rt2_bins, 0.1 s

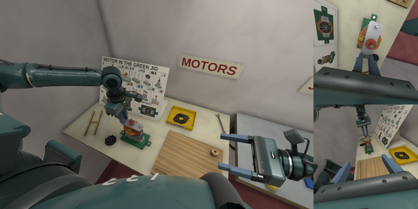R 340 -85 199, 1 95 -31, 100 -1 0, 92. L 357 308 134, -1 -1 -100, -100 -5 1, 16. Base. Head 24 44. Camera 104 34 554, 66 29 -69, 41 -91 0

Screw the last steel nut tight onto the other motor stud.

0 128 128 128 128 128 128 42 128 128 128 128 128 130 251 128 128 128 128 128
